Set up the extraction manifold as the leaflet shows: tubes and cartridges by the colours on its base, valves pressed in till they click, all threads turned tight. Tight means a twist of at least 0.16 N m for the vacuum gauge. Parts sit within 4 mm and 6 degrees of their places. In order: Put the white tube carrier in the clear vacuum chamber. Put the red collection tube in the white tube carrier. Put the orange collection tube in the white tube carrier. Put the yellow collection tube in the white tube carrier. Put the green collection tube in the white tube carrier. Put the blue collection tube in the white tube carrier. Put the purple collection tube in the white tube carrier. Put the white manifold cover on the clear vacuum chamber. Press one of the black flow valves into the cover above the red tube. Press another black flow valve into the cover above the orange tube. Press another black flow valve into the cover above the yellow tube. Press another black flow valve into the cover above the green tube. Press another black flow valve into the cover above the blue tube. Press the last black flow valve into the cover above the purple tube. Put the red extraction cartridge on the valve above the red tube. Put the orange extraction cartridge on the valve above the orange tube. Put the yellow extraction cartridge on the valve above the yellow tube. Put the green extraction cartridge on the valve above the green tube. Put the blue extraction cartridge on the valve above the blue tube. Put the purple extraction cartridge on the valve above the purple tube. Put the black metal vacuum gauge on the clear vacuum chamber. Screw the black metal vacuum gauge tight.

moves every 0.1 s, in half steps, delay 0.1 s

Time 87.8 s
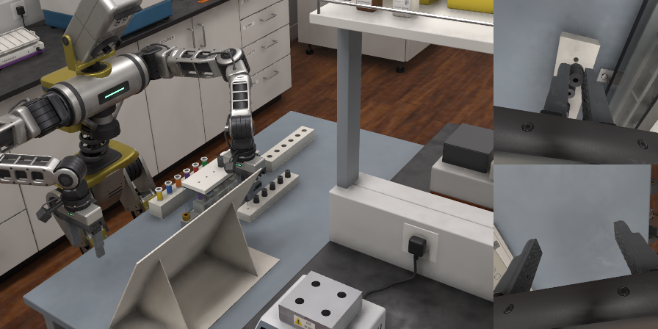C531 R389743560500600500420500561080e318683573 L485749625500600500420500560015e479681696

L497404540
L496418567
L496432587e518452587
L496446596
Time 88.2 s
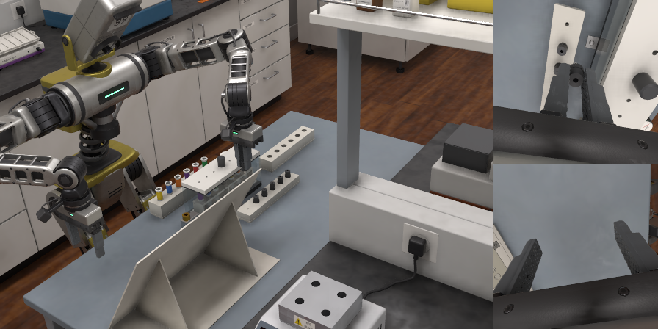C531 R389743560500600500420500561080e318683573 L484732635500600499420501560015e481672705

L493460597
L493482597
L494502593
L496520577
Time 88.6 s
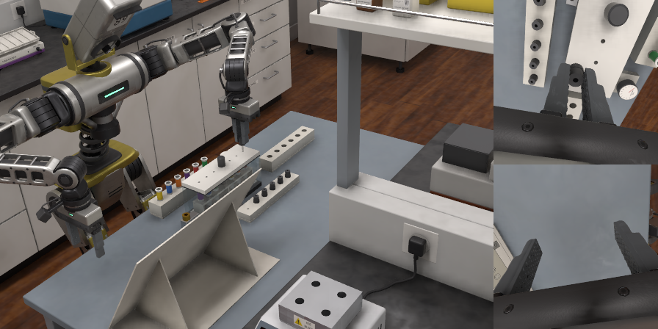C531 R389743560500600500420500561080e318683573 L483725655501600499420501560015e484667725

L497528555
L499526529
L500520510
L500512502
